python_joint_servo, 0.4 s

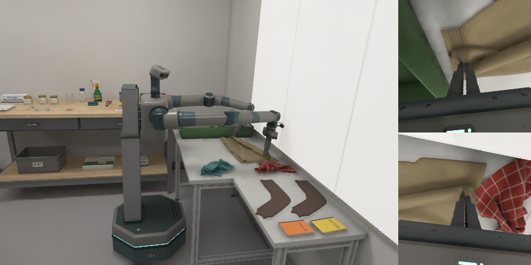R joints 97 19 -106 42 106 -90 20, 791 -261 839, -9 1 -100, 0 -100 -1, 3. L joints 95 9 -108 40 119 -105 30, 698 135 831, -44 -1 -90, 0 -100 1, 7. Torso joints 563. Base. Camera -43 -1868 1536, 21 93 -31, 98 -20 4
right.servo_j([1.685, 0.339, -1.842, 0.725, 1.857, -1.579, 0.358])
right.gripper.move(0.003)
left.servo_j([1.650, 0.152, -1.884, 0.692, 2.084, -1.829, 0.526])
left.gripper.move(0.007)
torso.move(0.563)
base.move(0.000, 0.000, 0.000)

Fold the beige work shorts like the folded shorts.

right.servo_j([1.685, 0.341, -1.845, 0.737, 1.836, -1.546, 0.368])
right.gripper.move(0.000)
left.servo_j([1.656, 0.165, -1.885, 0.724, 2.068, -1.799, 0.541])
